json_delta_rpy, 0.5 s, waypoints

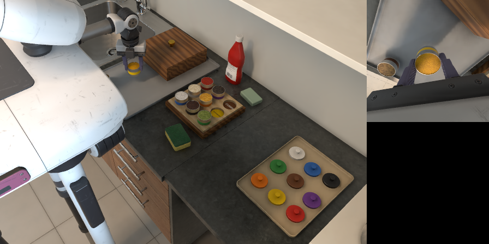R 580 384 86, 0 0 -100, 75 -66 0, 51. Base. Camera 52 -574 951, 43 51 -75, 77 -63 1

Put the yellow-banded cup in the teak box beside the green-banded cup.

{"arm": {"position": {"x": 62.8, "y": -182.0, "z": 34.9}, "rotation": {"roll": -0.3, "pitch": -0.1, "yaw": -2.1}, "grip": 0.37}}
